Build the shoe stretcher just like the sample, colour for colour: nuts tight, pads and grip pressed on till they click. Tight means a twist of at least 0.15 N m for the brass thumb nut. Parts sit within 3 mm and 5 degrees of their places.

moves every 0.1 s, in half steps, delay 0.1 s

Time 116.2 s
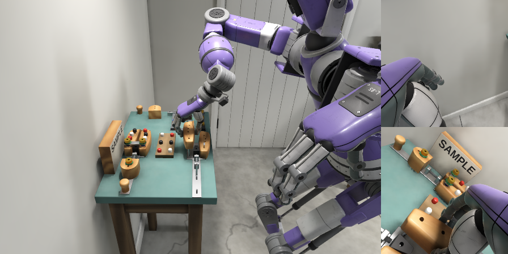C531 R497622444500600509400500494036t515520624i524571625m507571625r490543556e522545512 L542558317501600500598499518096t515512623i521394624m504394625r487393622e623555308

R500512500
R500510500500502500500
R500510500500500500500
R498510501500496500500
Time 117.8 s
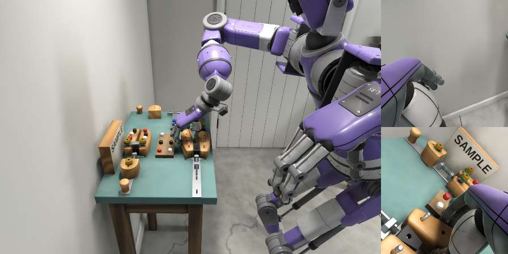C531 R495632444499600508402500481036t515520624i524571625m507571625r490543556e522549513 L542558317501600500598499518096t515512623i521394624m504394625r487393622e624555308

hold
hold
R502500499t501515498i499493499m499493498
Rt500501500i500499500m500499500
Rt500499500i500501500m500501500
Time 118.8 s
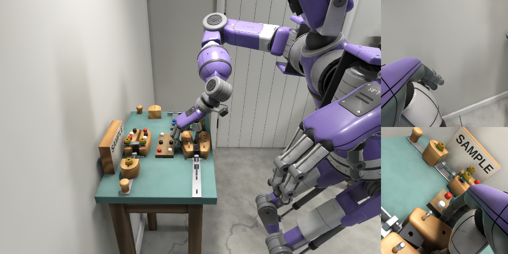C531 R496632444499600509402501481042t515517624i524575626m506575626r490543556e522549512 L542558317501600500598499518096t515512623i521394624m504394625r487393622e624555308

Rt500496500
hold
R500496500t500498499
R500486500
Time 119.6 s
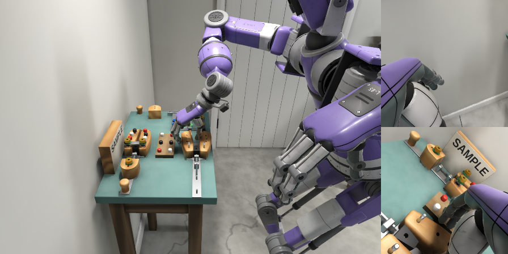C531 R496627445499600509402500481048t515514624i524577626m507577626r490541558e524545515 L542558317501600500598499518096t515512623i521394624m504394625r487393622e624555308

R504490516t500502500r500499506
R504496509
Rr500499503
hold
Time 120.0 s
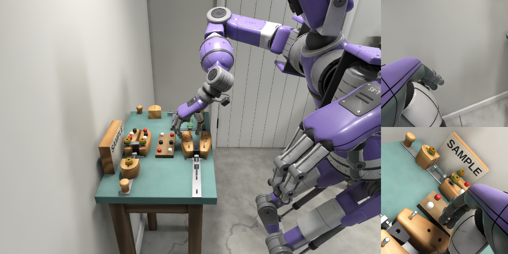C531 R497625448499600509402500481045t515516624i524577626m507577626r490540565e525544517 L542558317501600500598499518096t515512623i521394624m504394625r487393622e624555308

Rr500500501
R499498503t500496500i500505500m500505500
R501490508498502501500t500490500i500510500m500510500
R507490521496508500500t500485500i500515500m500515500
R514502544494514500500t500482500i500517500m500517500
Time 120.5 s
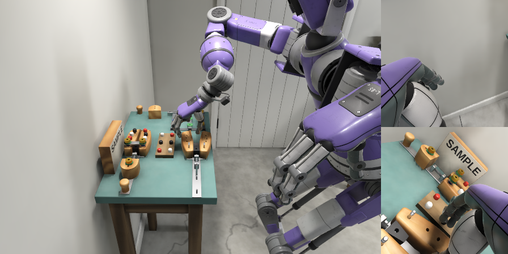C531 R497623449499600508402500482058t515510625i524584626m507584626r490540566e527544520 L542558317501600500598499518096t515512623i521394624m504394625r487393622e624555308

R517514562491520499500t500483499i499513500m500516499
R520518568491522499500e548518558
R518518558491518499500i500505499
R512520534496510500500
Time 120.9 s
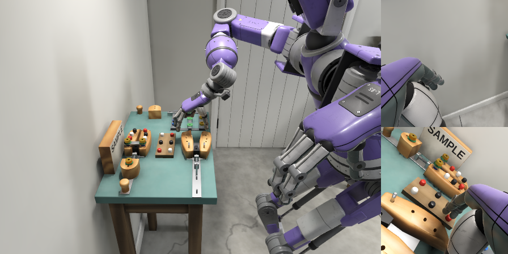C531 R501626461499600502400499496094t515492624i523600626m507602625r490540566e537548532 L542558317501600500598499518096t515512623i521394624m504394625r487393622e624554308

R506520519497506499500
Ri500501500e508514508
hold
hold
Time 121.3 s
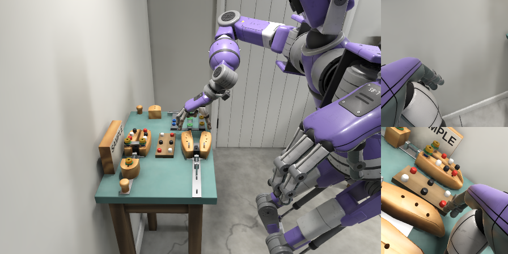C531 R502629465500600500400500500096t515491624i524603625m507602625r490540566e539551534 L542558317501600500598499518096t515512623i521394624m504394625r487393622e624555308

hold
R500502500
R502506499500502500500
R502508499
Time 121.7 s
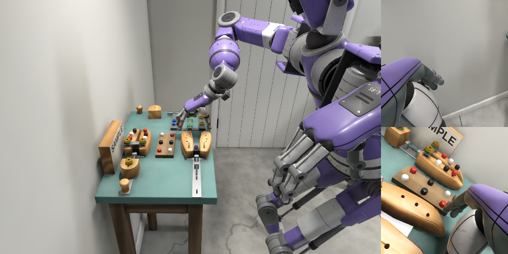C531 R502629465500600500400500501096t515491624i524603625m507602625r490540566e539551534 L542558317501600500598499518096t515512623i521394624m504394625r487393622e624555308

R502510499500502500500
R500510500
R499510498
R499510498
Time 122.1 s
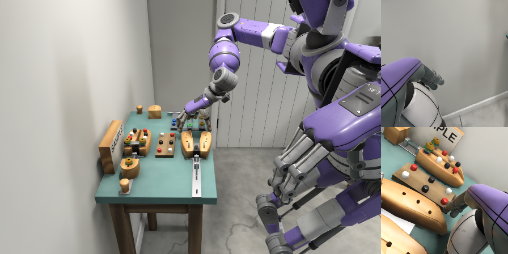C531 R502631465500600500400500502096t515490623i524603625m507602625r490540566e538552533 L542558317501600500598499518096t515512623i521394624m504394625r487393622e624555308

R502510499
R502512499t501501501
R500512500t502502501
R498510501
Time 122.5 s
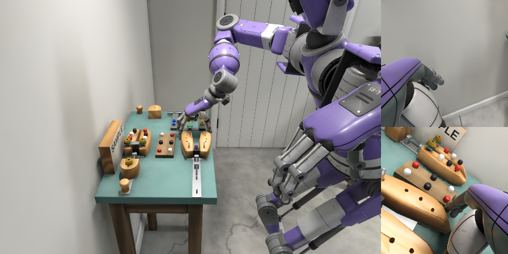C531 R502634465500600500400500501096t514490624i524603625m507602625r490540566e537554533 L542558317501600500598499518096t515512623i521394624m504394625r487393622e624555308

R500510500
R500508500t501502500
hold
R500502500t501501500
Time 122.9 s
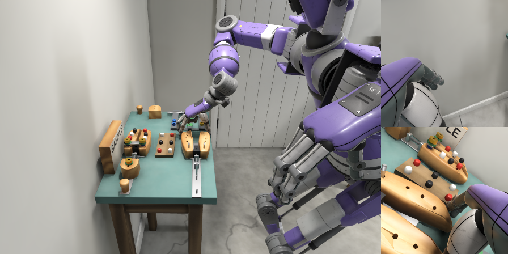C531 R502635465500600500400500501095t515492624i524603625m507602625r490540566e537554532 L542558317501600500598499518096t515512623i521394624m504394625r487393622e624555308

hold
Rt500499500
R504500500
R515500500
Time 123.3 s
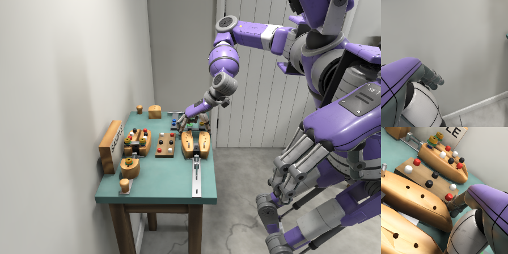C531 R503635465500600500400500502096t516491624i524603625m507602625r490540566e537555533 L542558317501600500598499518096t515512623i521394624m504394625r487393622e624555308

R524500501e510514509
R528500499e510518509
R523500499e509518505
hold
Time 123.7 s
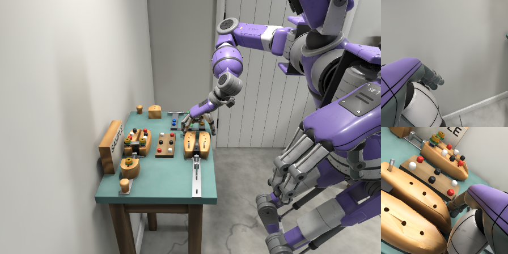C531 R508635465500600500400500502096t515491624i524603625m507602625r490540566e539558534 L542558317501600500598499518096t515512623i521394624m504394625r487393622e624555308

R504500500
hold
R500500500
R496500500
R487500499
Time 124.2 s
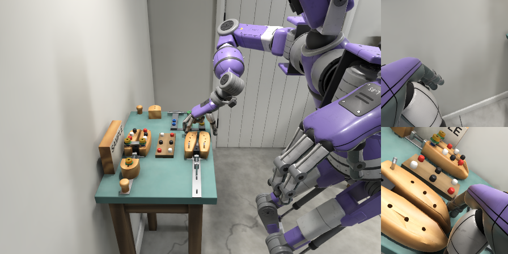C531 R508635465500600500400500502096t515491624i524603625m507602625r490540566e539558534 L542558317501600500598499518096t515512623i521394624m504394625r487393622e624555308

R476500499
R470500502502500499500
R470500502
R472500501
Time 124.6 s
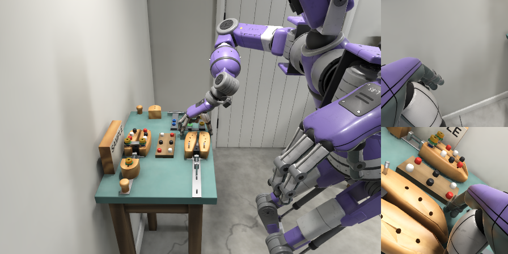C531 R502635465501600500400501501096t515491624i524603625m507602625r490540566e538557533 L542558317501600500598499518096t515512623i521394624m504394625r487393622e624555308

R474500500
hold
hold
hold
